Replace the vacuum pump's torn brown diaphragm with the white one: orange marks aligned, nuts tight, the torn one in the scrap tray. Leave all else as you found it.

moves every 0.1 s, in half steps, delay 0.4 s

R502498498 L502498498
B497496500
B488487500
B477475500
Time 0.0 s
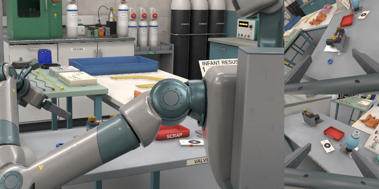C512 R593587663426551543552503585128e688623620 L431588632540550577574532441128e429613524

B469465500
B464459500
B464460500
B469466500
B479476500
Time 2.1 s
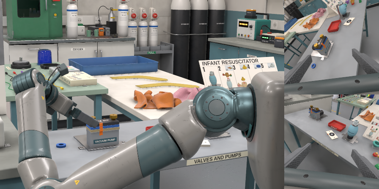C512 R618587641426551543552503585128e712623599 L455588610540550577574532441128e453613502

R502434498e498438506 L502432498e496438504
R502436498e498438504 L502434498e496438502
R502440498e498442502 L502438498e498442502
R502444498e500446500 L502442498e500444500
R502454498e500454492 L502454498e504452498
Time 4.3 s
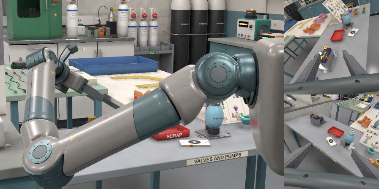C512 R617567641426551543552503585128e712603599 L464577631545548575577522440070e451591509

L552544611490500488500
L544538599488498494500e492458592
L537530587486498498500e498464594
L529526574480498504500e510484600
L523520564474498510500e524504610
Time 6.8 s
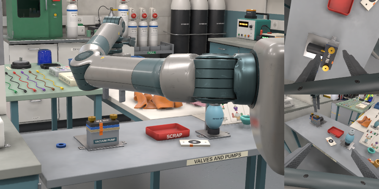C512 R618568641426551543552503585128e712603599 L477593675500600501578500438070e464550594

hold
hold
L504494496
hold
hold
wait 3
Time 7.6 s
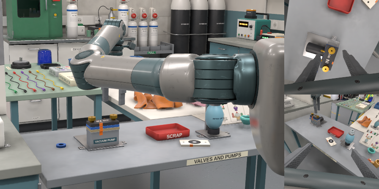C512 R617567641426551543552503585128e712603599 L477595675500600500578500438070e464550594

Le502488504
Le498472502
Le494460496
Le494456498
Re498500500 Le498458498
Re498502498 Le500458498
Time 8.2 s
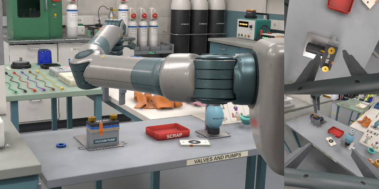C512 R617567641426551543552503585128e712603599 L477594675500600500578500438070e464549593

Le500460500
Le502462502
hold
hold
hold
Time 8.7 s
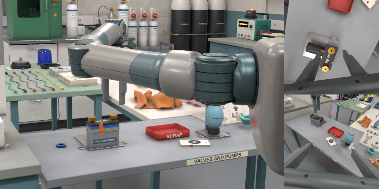C512 R617567641426551543552503585128e712603599 L477594675500600500578500438070e463541592

hold
hold
L502508496500510500472
L502520498500524500500
L502532498500536500500e502512504
L502538498500544500500e502514504
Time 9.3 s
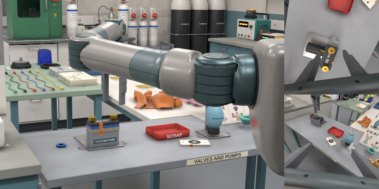C512 R617567641426551543552503585128e712603599 L477594675500600500578500438070e462536591

L502542498500548500500e502512502
L500544496500548500500
L500544498500548500500
L500540498500546500500
L502534498500540500500
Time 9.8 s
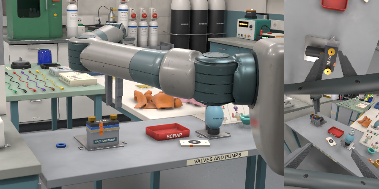C512 R617567641426551543552503585128e712603599 L477599675500600500567500426042e462538591

L502526498500530500500
L502514498500518500500
hold
hold
L502498498500502500460
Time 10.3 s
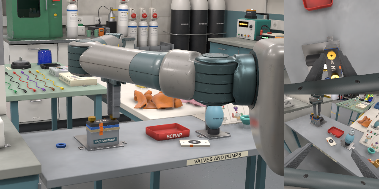C512 R617567641426551543552503585128e712603599 L477608675500600500540500408042e462541591

L502498498500500500460
L502498498502500500460
hold
hold
L502496498500500500472
hold
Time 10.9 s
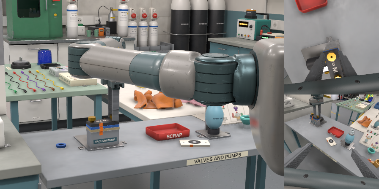C512 R617567641426551543552503585128e712603599 L476610675500600500532500405042e462542591

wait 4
L502496498500454500500
L502494498500408500500
L502494498500370500500
L502494498500358500500
L502492498500354500500
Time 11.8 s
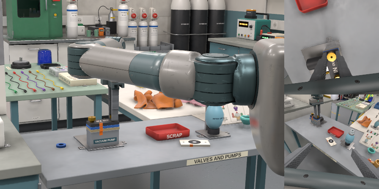C512 R617567641426551543552503585128e712603599 L477610675500600500532500405027e462542591

L502492498500354500500
L502492498500354500500e504496506
L502490498500352500500e506496504
L502490498500352500500e506492504
L502490498500352500500
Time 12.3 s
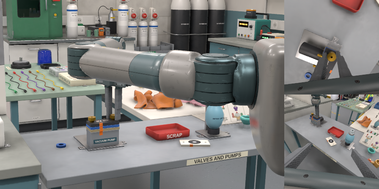C512 R617567641426551543552503585128e712603599 L477610675500600500589500455027e462543591

L502488498500352500500
L502488498500352500500
L502488498500352500500
L502486498500352500500
L502486498500354500500
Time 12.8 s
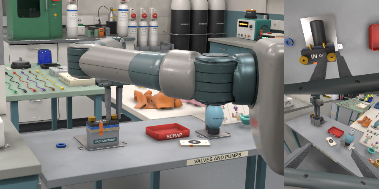C512 R617567641426551543552503585128e712603599 L477610675500600500585500553027e462542591

L502486498500354500500
L502486498500352500500e504494508
L502486498500360500500e508494506
L502486498500398500500e508492506
L502486498500442500500
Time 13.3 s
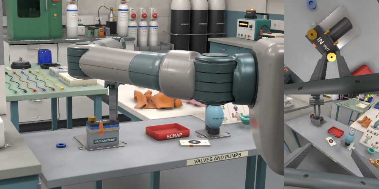C512 R617567641426551543552503585128e712603599 L477610675500600500499500600027e462542591

hold
hold
hold
hold
L502486496500500500511
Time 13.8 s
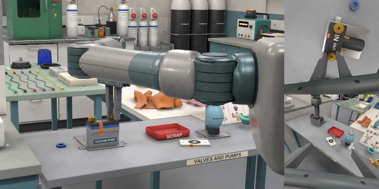C512 R617568641426551543552503585128e712603599 L477610675500600500426500567027e462542591

hold
L502490496
hold
L500504498500526500500
L502502498500570500500
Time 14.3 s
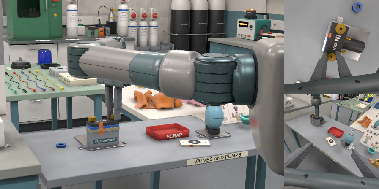C512 R617567641426551543552503585128e712603599 L477609675500600500423500564035e462542591

L502500496500612500500
L502498496500638500500
L502498498500646502500
L502498498502650500500
L502500498502650500500
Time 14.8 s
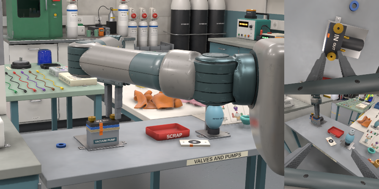C512 R617568641426551543552503585128e712603599 L476609675500600500432500573038e462542591

L502500498500650500500e502500504
L502498498500650502500
L502498498500650502500
L502498498500650500500
L502500498500650500500
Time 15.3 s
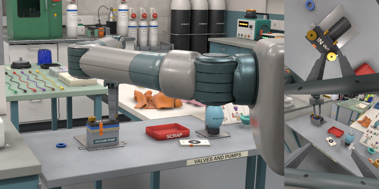C512 R617567641426551543552503585128e712603599 L477609675500600500523500597038e462542591

L500498498500650500500
L502498498500650500500e502498506
L502498498500650500500
L502498498500650500500
L502498498500650500500
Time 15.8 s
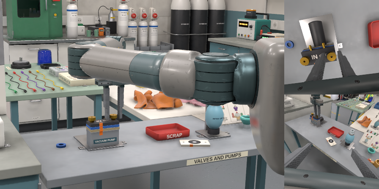C512 R618567641426551543552503585128e712603599 L477609675500600500596500529038e462542591

L502496498500652500500
L502496498500652500500
L502496498500650500500
L502498498500650500500e504498506
L502498498500650500500
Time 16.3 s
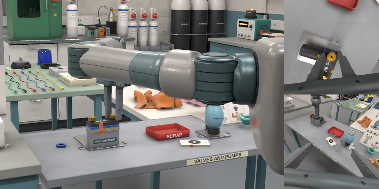C512 R617567641426551543552503585128e712603599 L477610675500600500580500440038e462542591

L502496498500650500500
L502496498500650500500
L502496498500650500500
L502498498500650500500
L502498498500626502500
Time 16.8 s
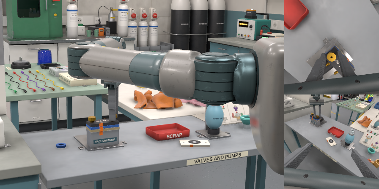C512 R617567641426551543552503585128e712603599 L477610675500600500477500403038e462542591

L502498498500582502500
hold
hold
L502496498500504500462
hold
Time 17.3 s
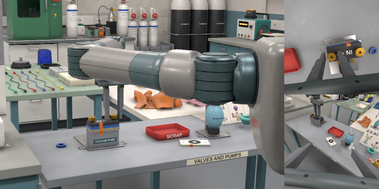C512 R617567641426551543552503585128e712603599 L477610675500600500405500468038e462543591

hold
hold
L502496498500474500500
L502496498500430500500e502496506
L502494498500388500500
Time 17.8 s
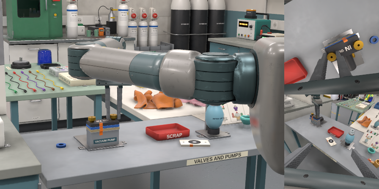C512 R617567641426551543552503585128e712603599 L477610675500600500401500486027e462543591

L502494498500362500500
L502494498500354500500
L502492498502350500500
L502492498502350500500
L502492498502350500500e502496504
L502490498502350500500e502494504
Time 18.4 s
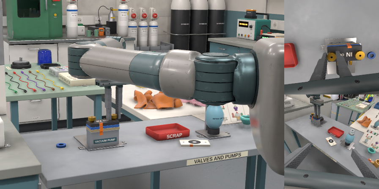C512 R617567641426551543552503585128e712603599 L477610675500600500419500441027e462542591

L502490498502350500500e502494504
L502490498502350500500e502498504
L502488498500350500500e506500504
L502488498500348500500e506498506
L502488498500348500500e506496508
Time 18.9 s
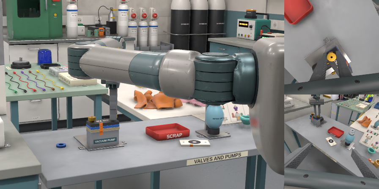C512 R617567641426551543552503585128e712603599 L477610675500600500510500401027e462542591

L502488498500348500500
L502488498500350500500
L502488498500350500500
L502488498500350500500
L502488498500350500500
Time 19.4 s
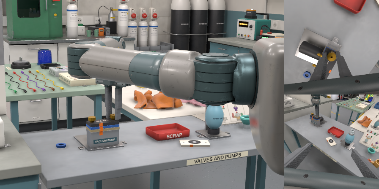C512 R617567641426551543552503585128e712603599 L477610675500600500591500459027e462542591

L502488498500350500500
L502488498500350500500
Re500502500 L502488498500348500500e506494508
L502488498500348500500e506492508
L502488498500348500500
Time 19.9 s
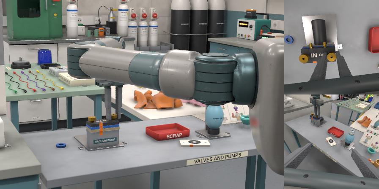C512 R617567641426551543552503585128e712603599 L477610675500600500581500558027e461542590

L502488498500350500500
L502488498500350500500
L502488496500374500500
L502488496500418500500
hold
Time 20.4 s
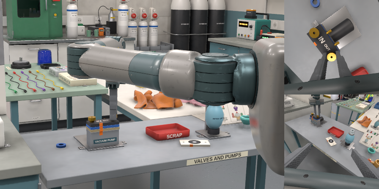C512 R617567641426551543552503585128e712603599 L477610675500600500490500600027e461542590

hold
hold
hold
L502488498500500500511
hold
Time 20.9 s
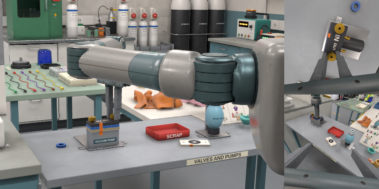C512 R617568641426551543552503585128e712603599 L477609675500600500424500565027e461542590

L502494496498508500500
L502502498498546500500
L500502498498592500500
L502502498500626500500
Re502500500 L502500496500642500500e504498504
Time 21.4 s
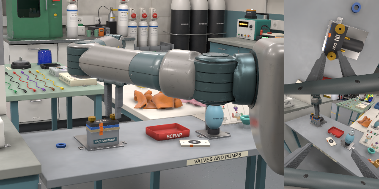C512 R618567641426551543552503585128e712603599 L477608675500600501423500564038e461542590

L502500496502648500500
L502498498502650500500
L502498498500650500500
L502498498500650502500
L502498498500650502500
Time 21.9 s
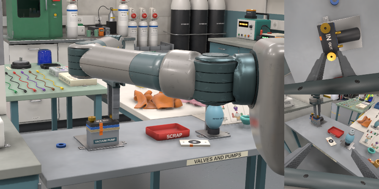C512 R617567641426551543552503585128e712603599 L477609675500600500472500596038e462542591

L502498498500652500500
L502500498500652500500
L502500498500650500500e502498506
L502500498500650500500
L502498498500650500500
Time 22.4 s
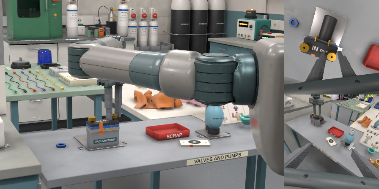C512 R617567641426551543552503585128e712603599 L477609675500600500568500573038e462542591

L502498498500650500500
L502498498500650500500
L502496498500650500500
L500496498500650500500
L502496498500650500500
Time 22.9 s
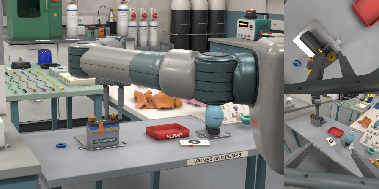C512 R617567641426551543552503585128e712603599 L477609675500600500597500477038e462542591

L502496498500650500500e502498506
L502496498500650500500
L502496498500652500500
L502496498500652500500
L502498498500650500500
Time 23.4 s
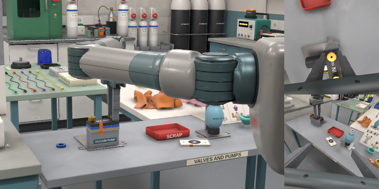C512 R617567641426551543552503585128e712603599 L476609675500600500529500404038e462543591

L502498498500650500500
L502498498500642500500e504498506
L502496498500604502500
L502496498500560502500
hold
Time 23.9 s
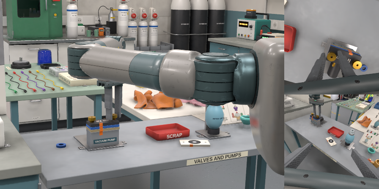C512 R617567641426551543552503585128e712603599 L477609675500600500432500427038e462542591

L502498498500506500462
hold
hold
hold
L502496496500492500500
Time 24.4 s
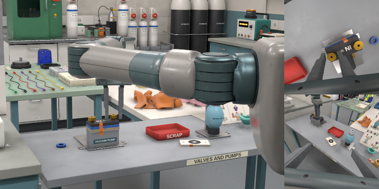C512 R617567641426551543552503585128e712603599 L477609675500600500401500485038e462542591

L502496498500454500500
L502496498500410500500
L502494498500374500500
L502494498500358500500
L502494498500352500500
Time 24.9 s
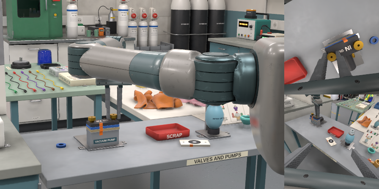C512 R617567641426551543552503585128e712603599 L477609675500600500401500483027e462542591

L502492498500350500500e502496506
L502492498500348500500e506496504
L502492498500348500500e506496504
L502490498500350500500e506496506
L502490498500350500500
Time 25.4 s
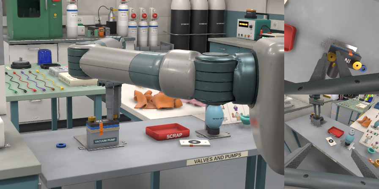C512 R617567641426551543552503585128e712603599 L477609675500600500450500414027e462543591

L502490498500350500500
L502488498500350500500
L502488498500350500500
L502488498500348500500
L502488498500348500500
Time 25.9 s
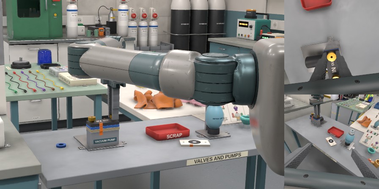C512 R617567641426551543552503585128e712603599 L477609675500600500550500413027e462542591

L502488498500348500500e506496506
L502488498500350500500e506492504
L502488498500350500500
L502488498500350500500
L502488498500350500500
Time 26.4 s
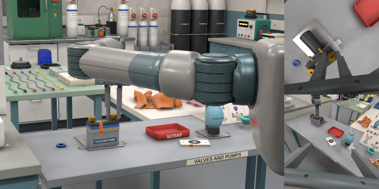C512 R617567641426551543552503585128e712603599 L477609675500600500600500500027e462542591

L502488498500350500500
L502488498500350500500
L502488498500348500500
Re498502502 L502488498500348500500e506494508
L502488498500348500500
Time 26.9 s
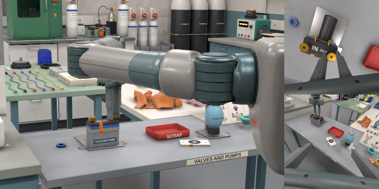C512 R617567641426551543552503585128e712603599 L477609675500600500551500586027e462542590

L502488498500358500500
L502488498500396500500
hold
L502488496500476500500
hold
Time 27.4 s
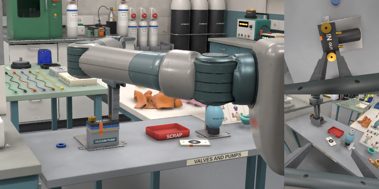C512 R617567641426551543552503585128e712603599 L477609675500600500451500587027e461542590

hold
hold
hold
L502488498500500500511
hold
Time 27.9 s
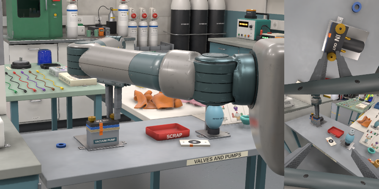C512 R617567641426551543552503585128e712603599 L477609675500600500423500564027e461542590

hold
hold
L502502498498526500500
L502502498500570500500
L502500496500612500500
L502498496500636500500
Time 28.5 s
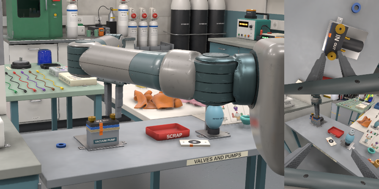C512 R618567641426551543552503585128e712603599 L477607675500600501423500564038e461541590

L502498496500646502500
L502500498500650502500
Re500502498 L502500498500650500500e504496506
L500500498500650500500
L500498498500650500500
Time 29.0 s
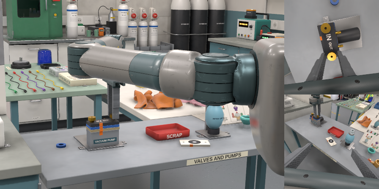C512 R617567641426551543552503585128e712603599 L477608675500600500472500596038e462542591

L502498498500650500500
L502498498500650500500
L502498498500650500500
L502498498500650500500
L502498498500650500500
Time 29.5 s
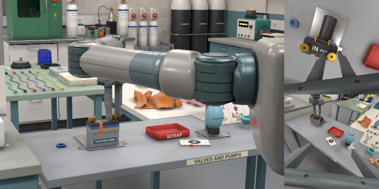C512 R617567641426551543552503585128e712603599 L476609675500600500569500573038e462542591

L502498498500650500500
L502498498500650500500e502498504
L502498498500652500500
L502498498500652500500
L502498498500650500500
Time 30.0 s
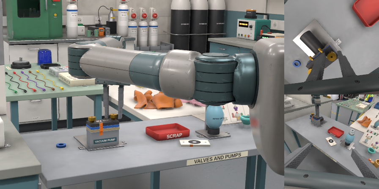C512 R617567641426551543552503585128e712603599 L477609675500600500597500477038e462542591

L502496498500650500500
L502496498500650500500
L502496498500650500500
L502498498500650500500
L502498498500650500500e504496506
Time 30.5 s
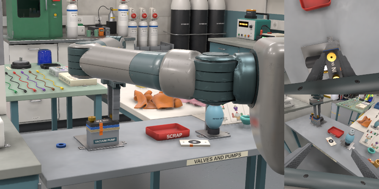C512 R617567641426551543552503585128e712603599 L477609675500600500529500404038e462542591

L502496498500650500500
L502496498500650500500
L502496498500626500500
L502498498500582500500
hold
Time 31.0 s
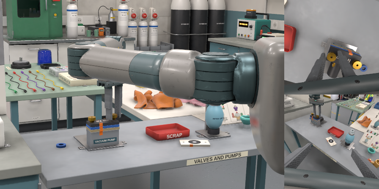C512 R617567641426551543552503585128e712603599 L477609675500600500432500427038e462543591

hold
L502496496500504502462
hold
hold
hold
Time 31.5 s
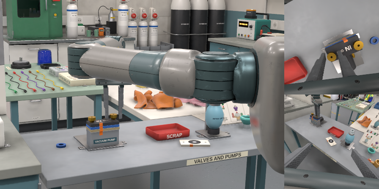C512 R617567641426551543552503585128e712603598 L477609675501600500401500485038e462542591

L502496498500474500500
L502496498500430500500
L502494498500388500500
L502494498500362500500
Re500502502 L502494498500354500500e504496506
L502492498500350500500
